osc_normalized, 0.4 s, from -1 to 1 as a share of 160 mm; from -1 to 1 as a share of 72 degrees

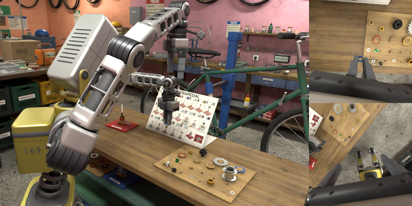R 403 26 497, 0 0 -100, 0 -100 0, 110. L 471 305 186, 0 0 -100, 45 -89 1, 15. Base. Camera 121 -815 661, 23 92 -31, 97 -23 3

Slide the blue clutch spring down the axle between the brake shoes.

[0.000, 0.000, 0.000, 0.000, 0.000, 0.000, -1.00, -0.238, 0.529, -0.001, 0.001, 0.000, -0.037, 0.99, 0.000, 0.000, 0.000]
